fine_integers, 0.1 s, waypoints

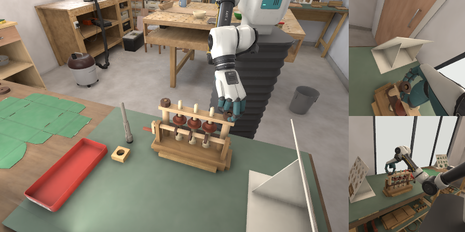R 576 -255 233, 0 0 -100, 97 24 0, 27, tips 15 27 124, 24 68 125, 6 69 125, -10 41 57, -21 41 52. Base. Camera 1037 -431 607, -76 0 -65, -1 100 1
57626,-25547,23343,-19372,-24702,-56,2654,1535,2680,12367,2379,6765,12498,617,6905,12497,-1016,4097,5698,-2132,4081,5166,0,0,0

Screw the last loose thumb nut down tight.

57772,-25528,23258,-28530,-13145,-20,1055,1744,4922,11618,2212,5662,12195,609,5603,12091,-1013,4252,5595,-2056,3994,5244,-12,-1,-8
